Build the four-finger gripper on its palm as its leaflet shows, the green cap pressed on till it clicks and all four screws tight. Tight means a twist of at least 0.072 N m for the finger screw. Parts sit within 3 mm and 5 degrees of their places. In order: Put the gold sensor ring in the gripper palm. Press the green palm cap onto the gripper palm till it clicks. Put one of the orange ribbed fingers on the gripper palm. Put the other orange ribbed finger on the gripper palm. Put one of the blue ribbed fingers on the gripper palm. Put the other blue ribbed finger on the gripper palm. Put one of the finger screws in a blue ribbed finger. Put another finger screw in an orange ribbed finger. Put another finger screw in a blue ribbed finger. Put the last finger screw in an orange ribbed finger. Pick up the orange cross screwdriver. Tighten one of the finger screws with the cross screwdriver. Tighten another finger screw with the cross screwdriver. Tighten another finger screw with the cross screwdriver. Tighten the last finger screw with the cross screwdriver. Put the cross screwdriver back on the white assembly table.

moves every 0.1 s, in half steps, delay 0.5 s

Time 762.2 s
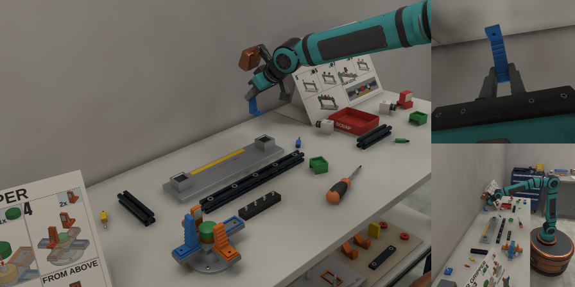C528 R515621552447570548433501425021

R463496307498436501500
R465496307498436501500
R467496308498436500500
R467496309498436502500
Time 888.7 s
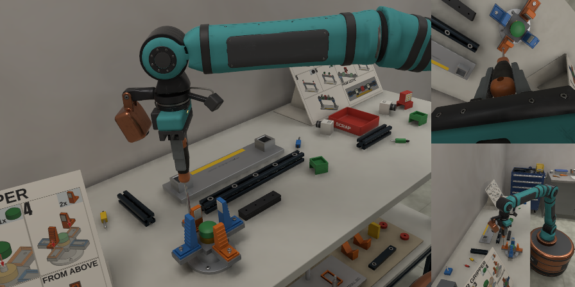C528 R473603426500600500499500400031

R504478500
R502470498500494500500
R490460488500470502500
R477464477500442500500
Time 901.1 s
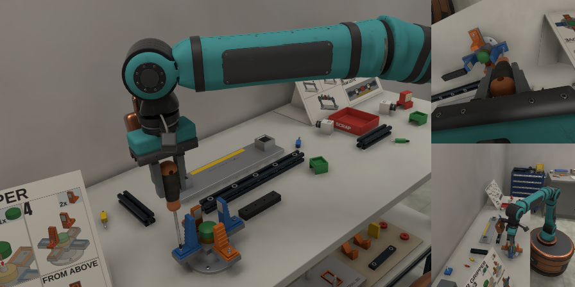C528 R469603401500600500405500468031

R500502500498650501500
R502496499500616500500
R503488500
R503486499500498500500
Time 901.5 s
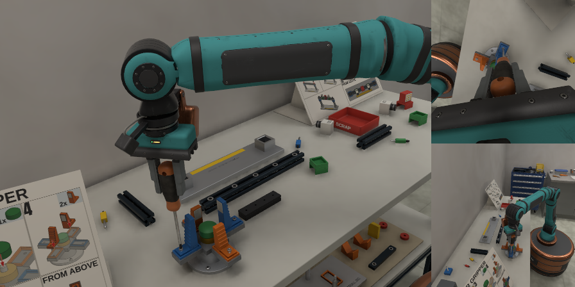C528 R469603401500600500412500547031

R504486500499434502500
R504490500499386502500
R504494500500362500500
R504496498500354500500
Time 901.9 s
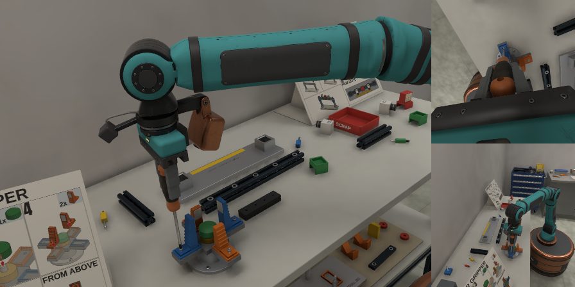C528 R469603401500600500459500591031

R504496499500352500500
R504496500501350502500
R504496501501350502500
R504496500500350502500
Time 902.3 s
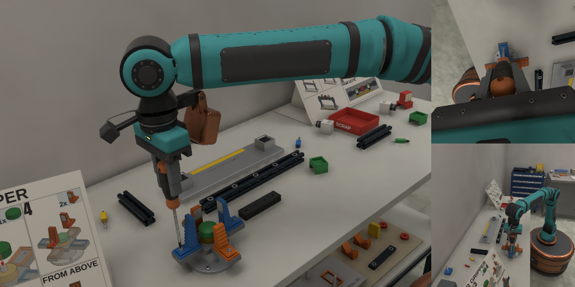C528 R469601401500600500423500564031

R504496500500350500500
R504496501500350500500
R503496502500350500500
R503496500499350502500
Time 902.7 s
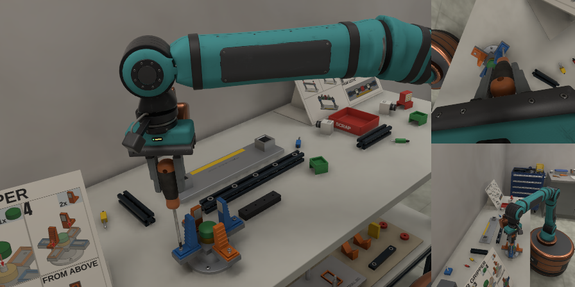C528 R469602401500600500401500489031

R503496500498350501500
R503496501501350502500
R502496501501350502500
R502496502500350500500
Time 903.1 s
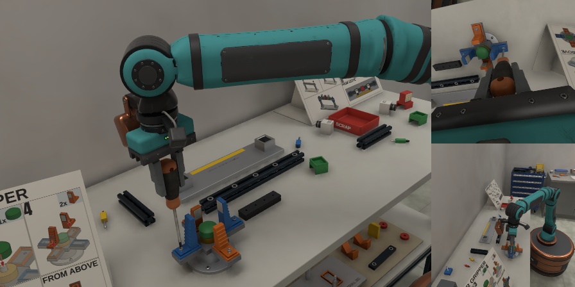C528 R469602401500600500439500421031

R502496500500350500500
R502496501500350500500
R502496501500350500500
R503496500500348500500
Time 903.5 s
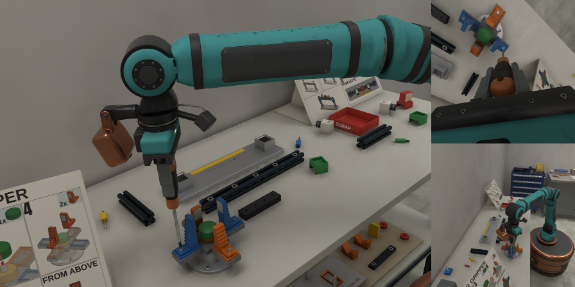C528 R469602401500600500515500401031

R502496499500348500500
R501496497500350500500
R502496498500350500500
R502502500500378500500
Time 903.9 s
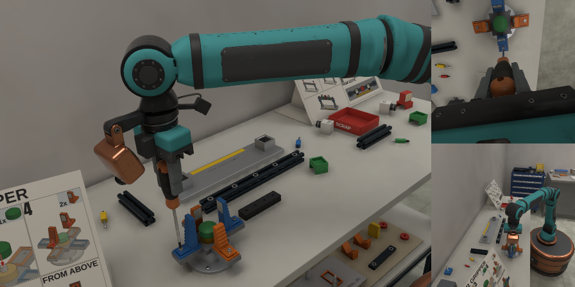C528 R469601402499600500581500442031

R502508500500420500500
R502512501
hold
hold
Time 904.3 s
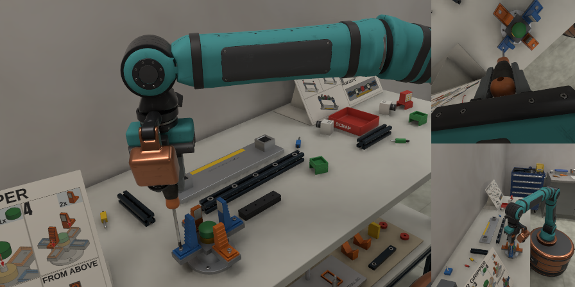C528 R469601401499600500598501519031

hold
hold
R503502499500546500500
R503502499500590500500
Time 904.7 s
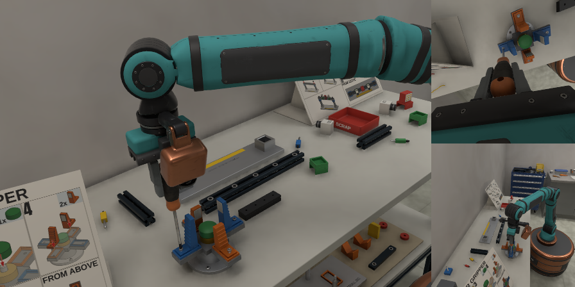C528 R469603402500600500586500551031

R503502499500628500500
R504502500500644500500
R504502499500650500500
R504502500500652500500
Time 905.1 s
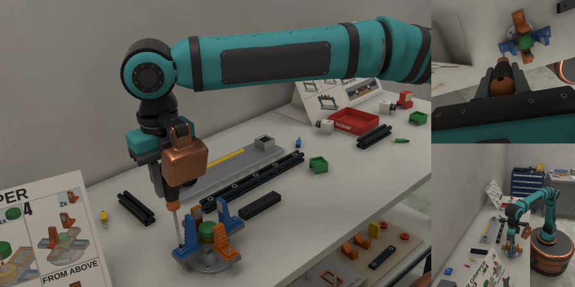C528 R469603402500600500587500549031

R504502499500652500500
R504502498500652500500
R505502497500652500500
R504502499500652500500
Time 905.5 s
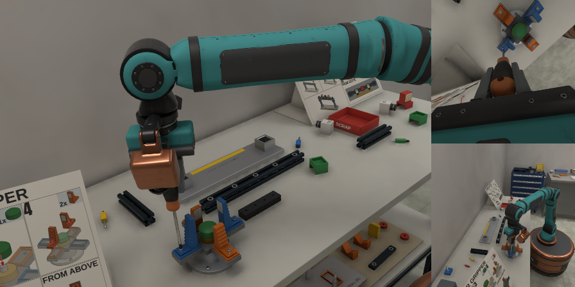C528 R469603402500600500598500481031

R504502498500654500500
R503502497500654500500
R505502497500654500500
R504502496500652500500
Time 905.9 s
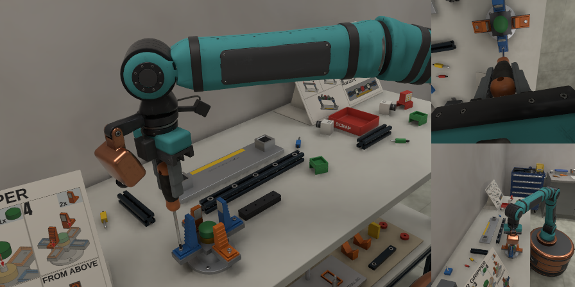C528 R469603402500600500554500416031

R503502497500652500500
R501502497500652500500
R500502497500652500500
R501502499500652500500
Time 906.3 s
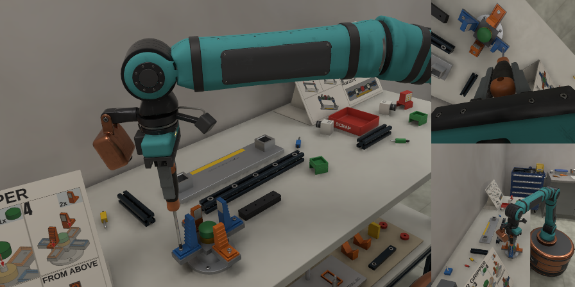C528 R469603402500600500476500403031

R501502498500652500500
R501502498500652500500
R500502498500654500500
R502502498500654500500
